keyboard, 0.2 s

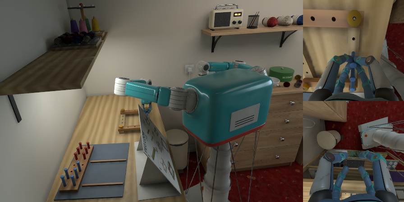R 329 646 1378, 0 100 -2, -55 -2 -83, 40, tips 0 -27 123, 27 0 123, 0 26 123, -26 0 123. L -67 724 1313, 0 100 1, 64 -1 77, 8, tips 0 10 123, 11 0 122, 0 -11 122, -10 0 122. Base. Camera 792, -2 44 90, 100 5 0

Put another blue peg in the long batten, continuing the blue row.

L> r5 w1 z4 thumb 0 5 1 index 5 0 1 middle 0 -6 2 ring -6 0 2
